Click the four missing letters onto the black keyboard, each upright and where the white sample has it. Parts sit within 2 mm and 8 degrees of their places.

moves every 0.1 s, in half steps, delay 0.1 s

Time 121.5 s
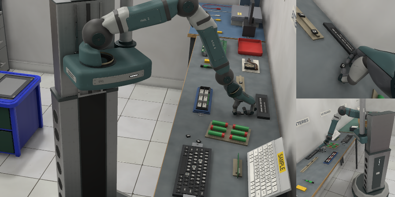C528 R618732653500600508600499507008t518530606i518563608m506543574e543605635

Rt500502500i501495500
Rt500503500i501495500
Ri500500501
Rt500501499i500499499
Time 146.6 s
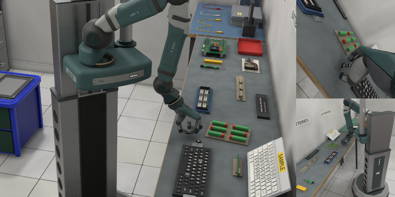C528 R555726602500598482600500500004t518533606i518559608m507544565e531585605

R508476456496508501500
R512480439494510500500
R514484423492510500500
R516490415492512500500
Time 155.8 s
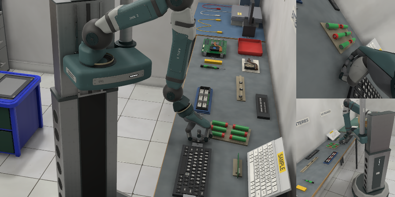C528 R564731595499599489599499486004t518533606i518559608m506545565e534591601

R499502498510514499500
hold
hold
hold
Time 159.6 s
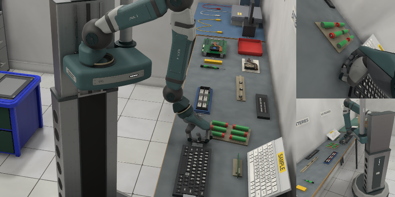C528 R563732593499600490599499483004t518533606i518560607m506544572e534591600

Rm500500497
Rm500500497
Rm500500497
hold
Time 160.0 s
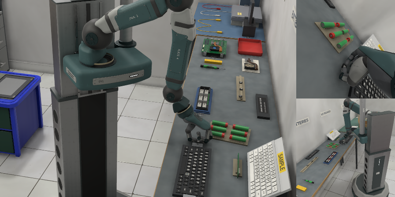C528 R563731593499600490599499483003t517533606i518559608m506544568e534591600

R499500498m500500497
R499498498
R500496500
R500496500i501496498m500501499
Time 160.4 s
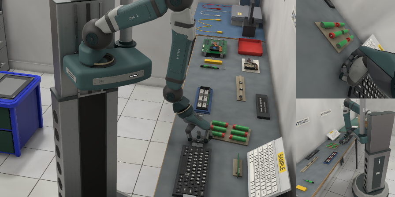C528 R563731593499600490599499483003t517533606i518559608m506544565e534590600

R500496500
R500496500
R500496500
R500496500
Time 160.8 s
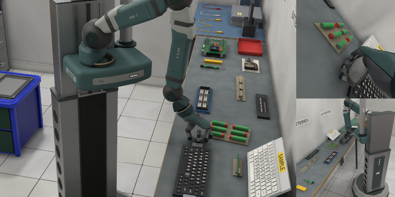C528 R563730593499600490599499483004t518533606i518559608m506545565e533590600

hold
hold
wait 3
R500496500
R499492498
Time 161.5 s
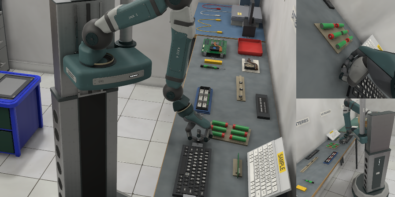C528 R563730593499600490599499483004t518533606i518559608m506545565e533589600

R498486494500502500500
R497484490502506501500
R494480479510516506500
R491476467517530510500
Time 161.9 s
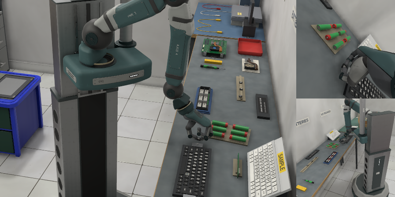C528 R562726590496600495597503475004t518533606i518559608m506545565e530585599

R490480463524540512500
R490486465529548515500
R491490467530552517500
R491492467530552517500
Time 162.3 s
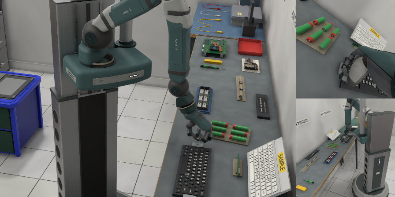C528 R560723585489598517583519448004t518533606i518559608m506545565e524580595

R490492465528554517500
R490494465525554516500
R488496466523554516500
R488496466522554519500
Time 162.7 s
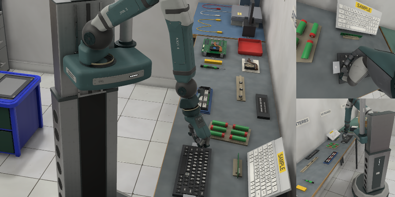C528 R558721578490589544548543423004t518533606i518559608m506545565e521579590

R488496466522554519500
R489496468520554519500
R487498468518554520500
R489498468517556522500
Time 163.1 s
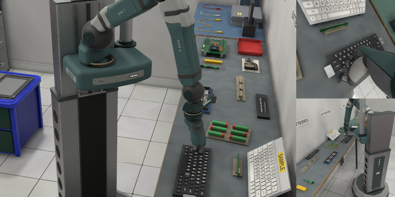C528 R556720573497582557512557419004t518533606i518559608m506545565e520580585

R489498468515556523500
R489498470513556523500
R490498472511554526500
R492498471509554526500
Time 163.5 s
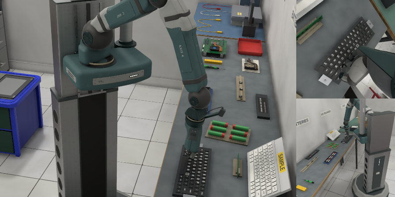C528 R554719566509576564468563430004t518533606i518559608m506545565e519584580

R492500471508554529500
R492500471507554531500
R492500471505552532500
R492500473503550532500
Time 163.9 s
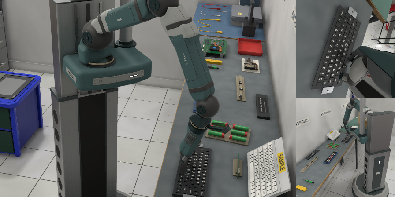C528 R552719559518576563429554455004t518533606i518559608m506545565e521590575

R494502471501550535500
R494502471500550537500
R494504471499548540500
R494504471499546540500
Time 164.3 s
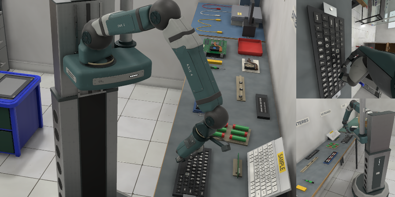C528 R551720552519581556406531487004t518533606i518559608m506545565e523600569

R496506470497544542500
R496510470495540543500
R493520469496530530500
R491526469498518515500
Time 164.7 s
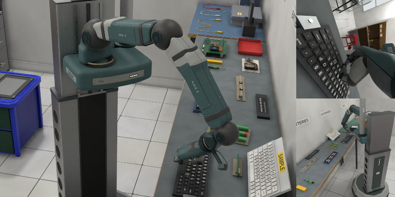C528 R549723545510587549401503515004t518533606i518559608m506545565e524615564

R492518479500508506500
hold
hold
hold
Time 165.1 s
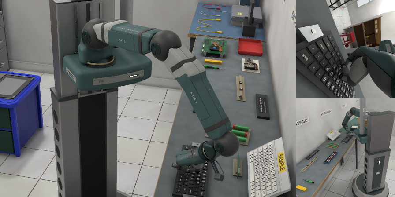C528 R548725543509587549402500519004t518533606i518559608m506545565e524620562

hold
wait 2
R502506501
R502512501
R502514499
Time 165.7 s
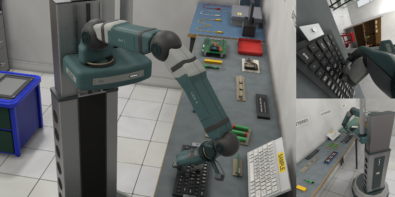C528 R549726543509587549402500519004t518533606i518559608m506545565e524621562

R500512500
hold
hold
hold
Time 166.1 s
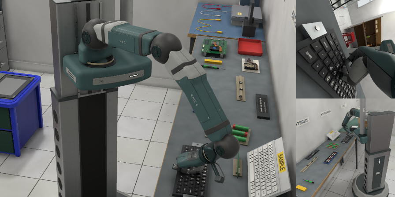C528 R549727543509587549402500519004t518533606i518559608m506545565e524622562

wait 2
Rt500501500i500498499
Rt499500500i500499500
Rt500498500i500502500
Rt500495501i500505500
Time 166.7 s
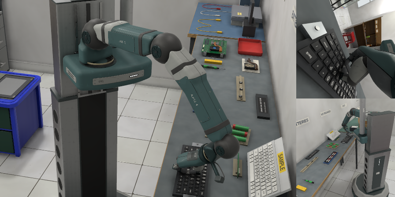C528 R549727543509587549402500519004t517532606i518559608m506545565e524622562

Rt500492501i499510500m500499502
Rt500493501i499510500m500499505
Rt500494501i499508500m500500506
Rt500496500i499503500m500500506
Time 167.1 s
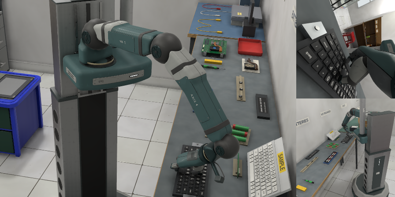C528 R549728543509587549402500519017t517525607i517570607m506544569e524622562

Ri499499500m500500504
Rt501501499i500499500m500500503
Rt500505499i500497499m500500499
Rt500504499i500499499m500500497
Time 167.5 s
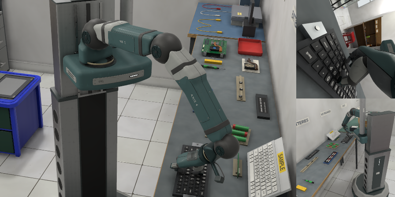C528 R549728543509587549402500519017t517525606i517569607m506544573e524622562

Ri500499500
R500496500498498494500t500501500m500500497
R498490501498492486500t500498501m500500503
R498486501498482471500t500501500i500497500m500500502
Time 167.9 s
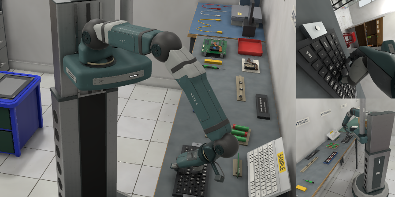C528 R549727543512587548401505516014t517527606i517568607m506544570e524618563

R498490499494472458500t500499501i500500501m500500504
R496492499493464452500t500499500
R496494499488460451500
R498494501485456452500
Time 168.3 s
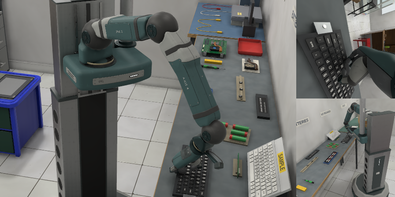C528 R549725543529582549408538490015t517526606i517568608m506543574e519602565

R498494501484454457500
R498494501480454460500
R500494500477454463500
R501494498474452466500
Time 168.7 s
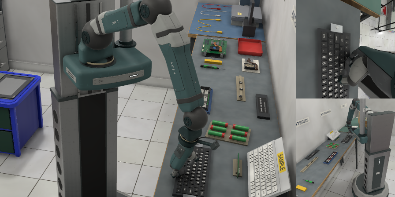C528 R548723543537579549434559454015t517526606i517568608m506544574e513590568

R503498497470450469500
R499496498469450471500
R498492501466452474500
R500492500462452477500
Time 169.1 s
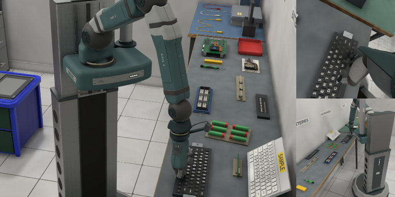C528 R548722542536582544470555422015t517526606i517568608m506544574e510583570

R502494499462452482500
R502492499458454485500
R501492502456454485500
R499494504453456488500
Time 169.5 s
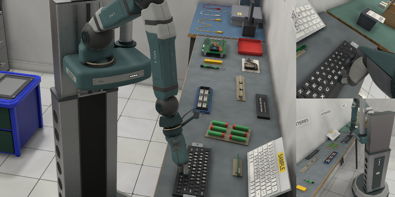C528 R548721542533590529508528404015t517526606i517568608m506544574e509582571

R501494504452458491500
R501494504450460493500
R499494504449462496500
R500496506448464498500
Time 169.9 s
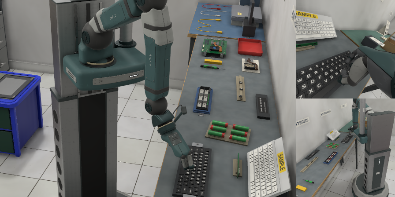C528 R548720542532595504539491408015t517526606i517568608m506544574e512586570

R500498506446466499500
R500502506444470499500
R500506506442472500500
R501506504454480500500
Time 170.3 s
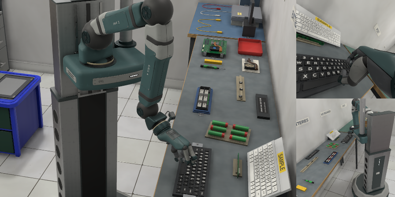C528 R547720542534589469560454435015t517526606i517568608m506544574e517597566

R502504501477492500500
hold
hold
R500500500
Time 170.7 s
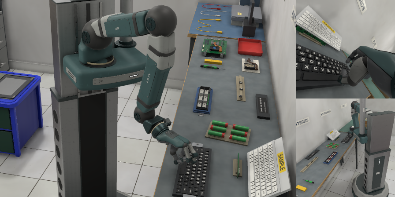C528 R548720542535587464561450439015t517526606i517568608m506544574e519601565

Rt504502501i500503502m500500501
Rt525514503i499520508m499499515
Rt543533496i501548505m497529545
Rt544550482i504563491m497581544
R500500500500500500500t523557470i509548485m499601513
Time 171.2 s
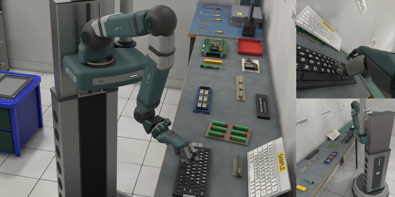C528 R548720542535587464561450439024t560555604i517616615m504572621e519601565

Rt497550468i509526483m501576486
Rt488530479i506510491m501533482
Rt492510493i501501500m500508494
Rt496493507i494478519m499480512
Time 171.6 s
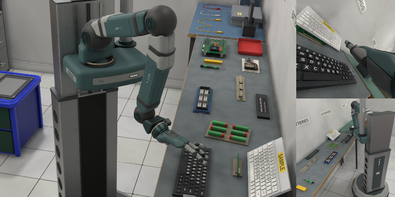C528 R548720542535587464561450439027t560603573i526642599m504648608e519601565

Rt493478514i491445530m500432515
Rt483465513i492420522m501404482
Rt471457502i497435508m502424454
Rt472463495m501465453
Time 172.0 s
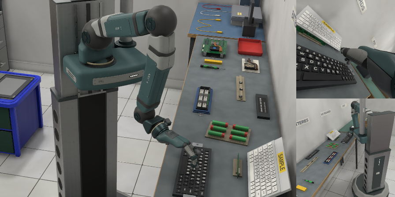C528 R548720542535587464561450439000t543570587i516566628m505551598e519601565

Rt479476494m501493477
Rt490489496m501499493
Rt496496498i500498499
R500502500t498497499i500494498
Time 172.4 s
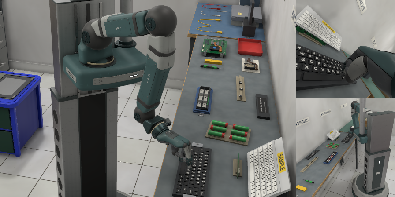C528 R548720542535587464561450439000t523546581i517553626m506544575e519601565

R498508501
R499512502i500496499
R499514502i501497499
R499514502i500499500
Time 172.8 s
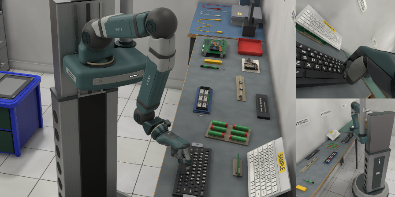C528 R547722542535587465561450439000t521544581i517548624m506544574e520604565

R498512501
R498510501
R498508501
R498510501
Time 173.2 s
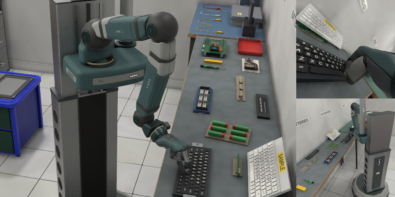C528 R547724542535587464561450439000t521544581i517548625m506544574e520606564

R500512500
R500516500
R500522500
R501526498
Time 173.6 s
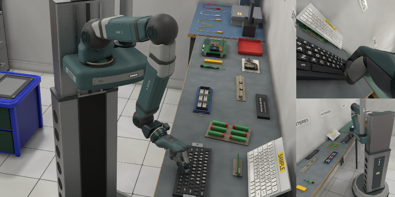C528 R547725543536586464560449439000t521544581i517550625m506544574e521608563

R501528498
R503530497i501497499
R503530495i501496499
R505520495i501494498
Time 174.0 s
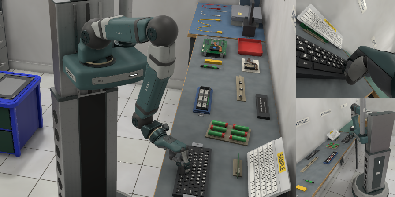C528 R546725543537586463560448439000t521544581i517552626m506544574e521609563

R505502495i501494498
R512490507503496503500i501493498
R524482533501490502500
R528484548500486500500i501496499
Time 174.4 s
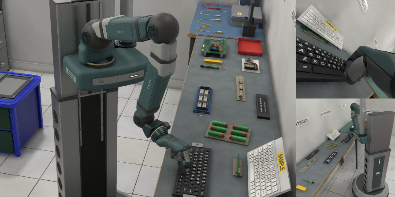C528 R549723546536587466563450441000t521544581i518546624m506544574e522605566

R528502546500486500500i500501500
R522512533500490500500
R511512516i499503501
R504510505i500501500
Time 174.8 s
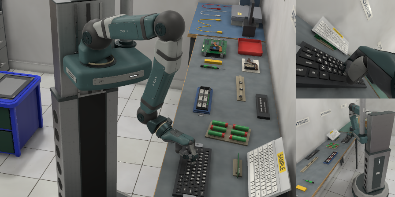C528 R554724553539586468567450446000t521544581i518546624m506544574e526607570

R501512502
R502518499
R502524499i500500501
R502526499
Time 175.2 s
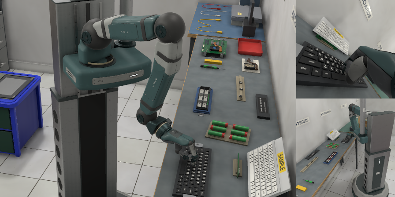C528 R553725553540586468567449446000t521544581i517549625m506544574e527608570

R503530497i500498500
R505532495i500498499
hold
R507522494
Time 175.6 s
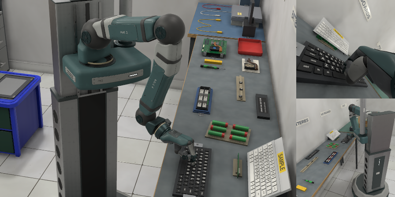C528 R553725554541585467566448446000t521544581i517551625m506544574e527610570

R507504494504500505500i501496499
R514490506503496503500i501495499
R525482528501490502500i501496499
R528486542501486502500
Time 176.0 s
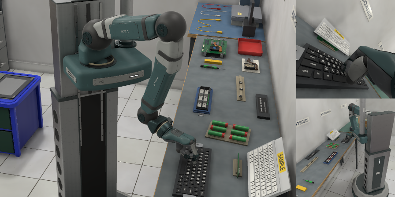C528 R556723556540586470569450448000t521544581i518547624m506544574e528606573

R526502541500488500500i499500500
R520512528500492500500i499502501
R510512514
R502510506500498500500
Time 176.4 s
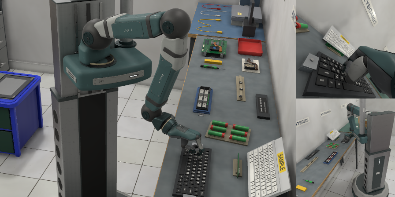C528 R560725562542587472572450453000t521544581i517548624m506544574e531607577

R501512502
R500516500
R500522500
R502526499
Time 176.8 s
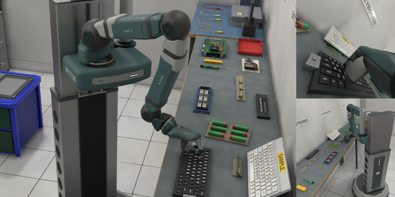C528 R560725563543586472572449453000t521544581i517550625m506544574e532609577

R504528499
R503530497
R505530496i501497499
R505520496
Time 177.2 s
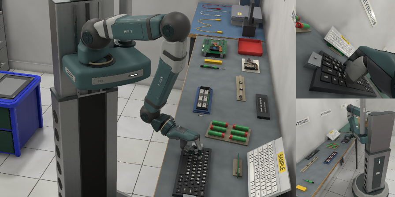C528 R559726563544585471572448453000t521544581i517551625m506544574e532610576

R505502496i501495498
R505494496
R502496499i500496499
R498498501i500498499
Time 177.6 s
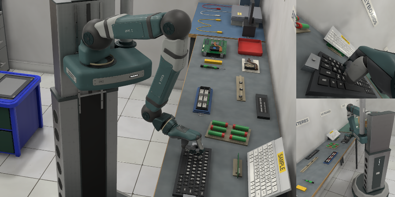C528 R560725563542586472573450453000t521544581i518545624m506544574e531607577

hold
Ri500501500
R496496509i500499500
R488486530500496500500i500499500
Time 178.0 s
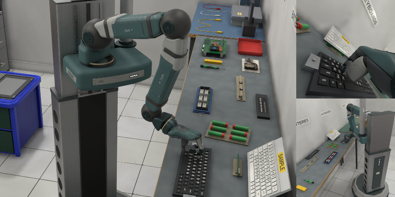C528 R560724563542587473573450453000t521544581i518545624m506544574e531607577

R485488542500492500500i500501501
R486504537500494500500i499503501
R491514526500496500500i500502501
R497512511
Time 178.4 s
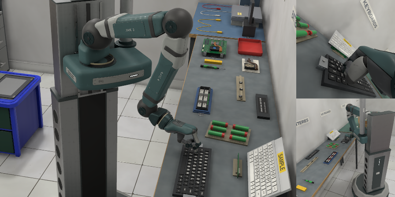C528 R557724571543587475575450456000t521544581i517547624m506544574e534608580

R499510504i500501500
R501512502
R500518500
R502522499i500497499
